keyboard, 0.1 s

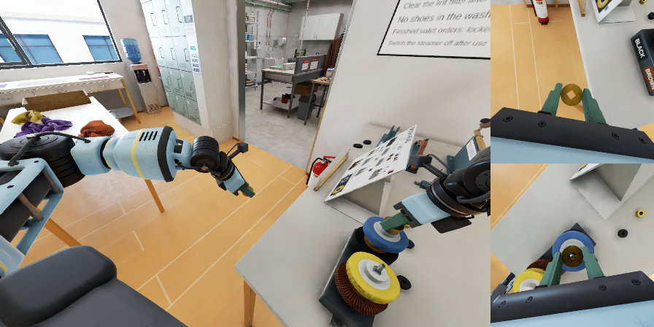R 359 347 230, -5 96 26, 97 -2 26, 37. L 9 397 390, 52 82 23, 40 0 -91, 37. Base. Camera 1326, 0 60 80, 100 0 0

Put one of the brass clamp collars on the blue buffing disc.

R> f1 x12 L> x12
